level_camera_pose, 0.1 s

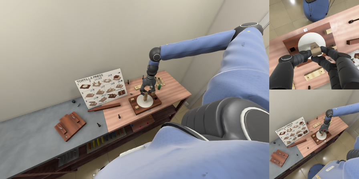R 107 644 521, -8 99 -7, -100 -8 0, 7, tips 0 -16 174, 15 26 179, -15 1 171. Base. Head -30 49. Camera 1704, 0 76 66, 100 0 0
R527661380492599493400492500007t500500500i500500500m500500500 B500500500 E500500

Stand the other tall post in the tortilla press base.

R539661384491599493400491498000t500521490i500465485m500498499
